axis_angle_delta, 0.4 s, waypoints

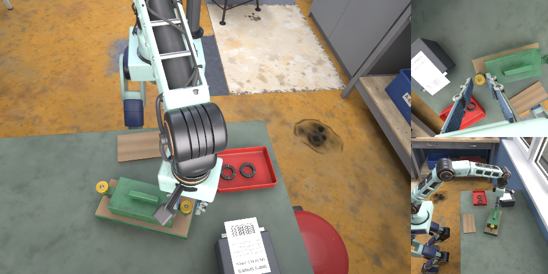R 620 48 113, 0 0 -100, -34 -94 0, 38. Base. Camera 798 14 660, -53 15 -84, 13 99 9

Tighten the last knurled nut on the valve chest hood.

position: 0.1 -0.1 0.0; rotation: 0.00 0.00 1.00 52.0
base: 0.0 0.0 0.0
